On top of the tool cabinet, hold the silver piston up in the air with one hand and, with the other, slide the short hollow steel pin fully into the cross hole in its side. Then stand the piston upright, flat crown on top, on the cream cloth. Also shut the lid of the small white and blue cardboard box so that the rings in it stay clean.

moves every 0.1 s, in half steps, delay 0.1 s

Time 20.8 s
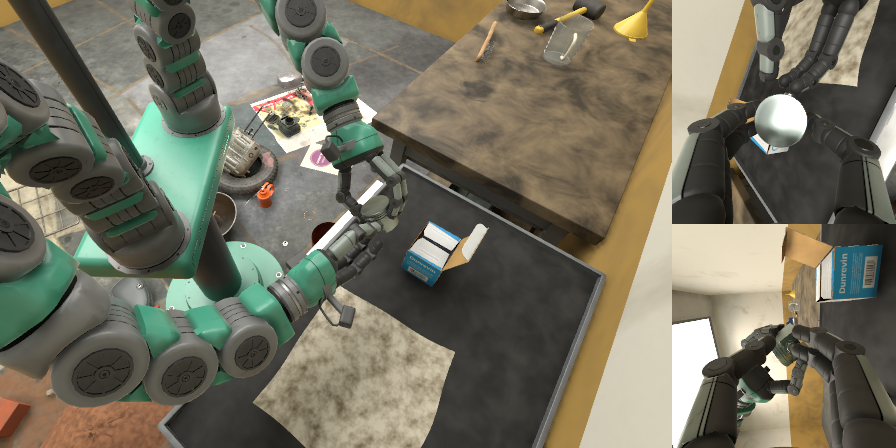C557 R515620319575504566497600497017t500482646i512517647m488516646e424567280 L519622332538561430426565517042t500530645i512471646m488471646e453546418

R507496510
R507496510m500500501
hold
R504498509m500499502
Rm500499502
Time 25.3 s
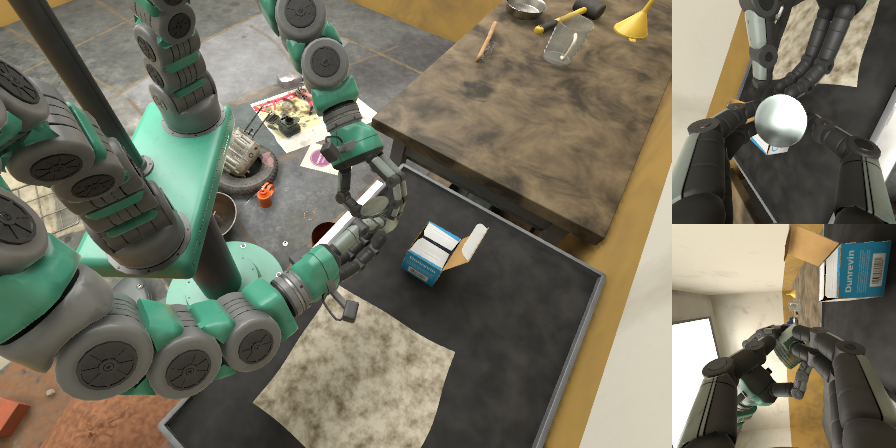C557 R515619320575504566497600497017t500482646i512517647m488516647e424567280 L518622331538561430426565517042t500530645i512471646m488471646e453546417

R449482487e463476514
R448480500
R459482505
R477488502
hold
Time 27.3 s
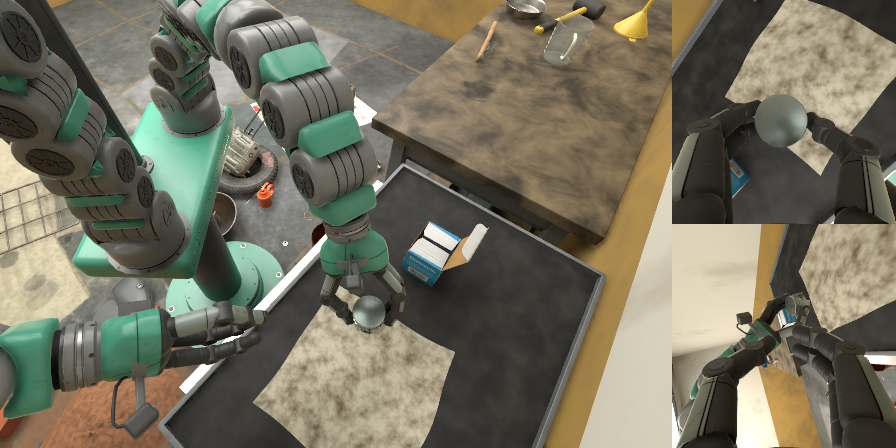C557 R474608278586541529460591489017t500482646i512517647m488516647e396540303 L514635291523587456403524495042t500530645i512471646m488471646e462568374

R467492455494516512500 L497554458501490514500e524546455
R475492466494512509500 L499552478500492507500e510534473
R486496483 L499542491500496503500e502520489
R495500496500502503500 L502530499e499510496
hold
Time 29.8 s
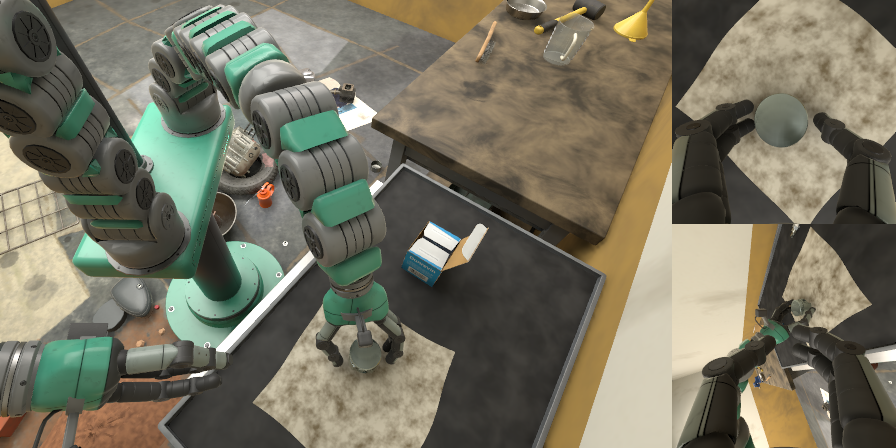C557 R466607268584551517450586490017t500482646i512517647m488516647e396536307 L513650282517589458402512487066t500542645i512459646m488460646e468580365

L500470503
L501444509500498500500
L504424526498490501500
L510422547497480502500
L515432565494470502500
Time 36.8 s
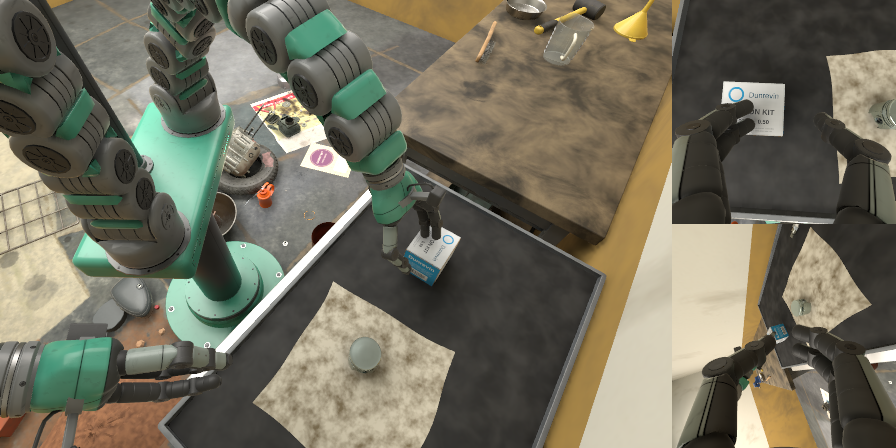C557 R466607268584551517450586490017t500482646i512517647m488516647e396536307 L536633321545583468440502420066t500542645i512459646m488459647e460558385

L489436508
L482420513m500501499
L477420516
L476426518
L479432515
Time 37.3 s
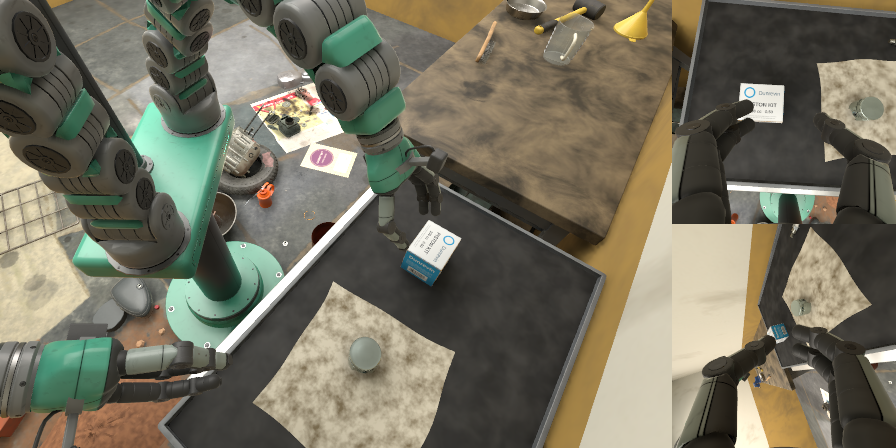C557 R466607268584551517450586490017t500482646i512517647m488516647e396536307 L532617325544584467440500420066t500542645i512459646m488459647e456551390

L481444514
L484458512
L489470508
L496484505
hold
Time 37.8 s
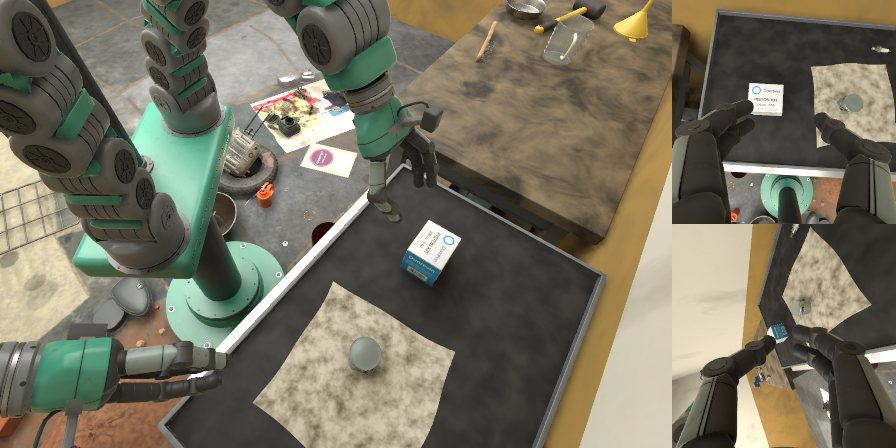C557 R466607268584551517450586490017t500482646i512517647m488516647e395536307 L528605327544584467440500420066t500542645i512459646m488459647e451544394

L500502500
hold
hold
hold
hold
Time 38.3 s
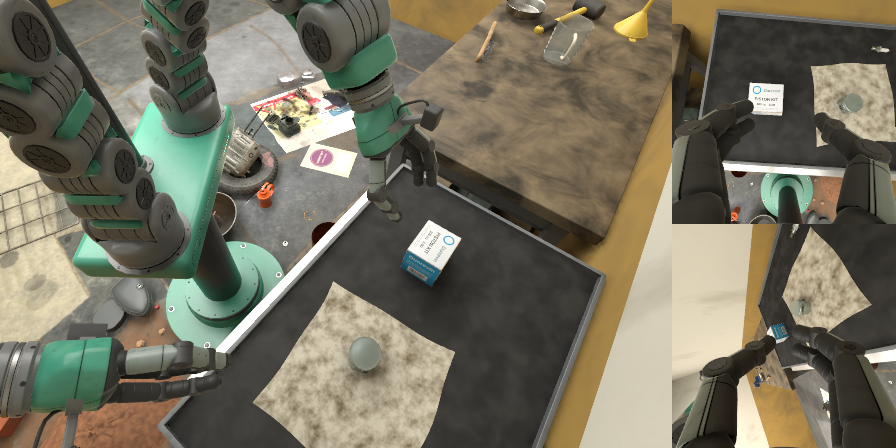C557 R466607268584551517450586490017t500482646i512517647m488516647e396536307 L528605327544584467440500420066t500542645i512459646m488459647e451544394

hold
hold
hold
hold
hold
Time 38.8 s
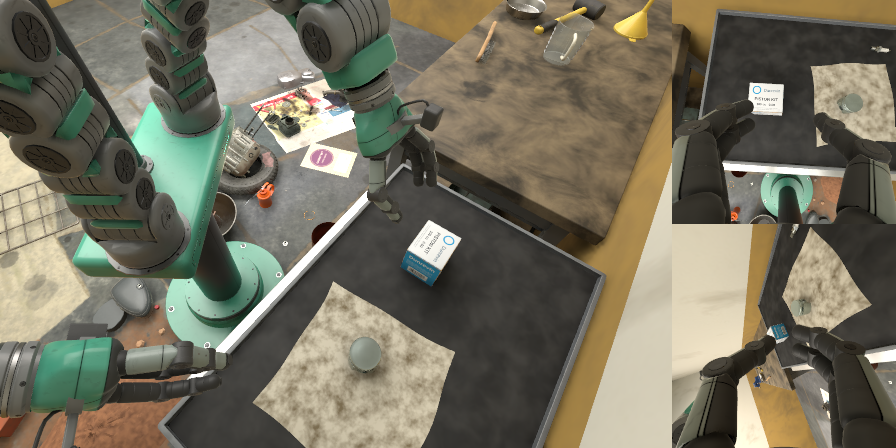C557 R466607268584551517450586490017t500482646i512517647m488516647e396536307 L528605328544584467440500420066t500542645i512459646m488459647e451544394

done
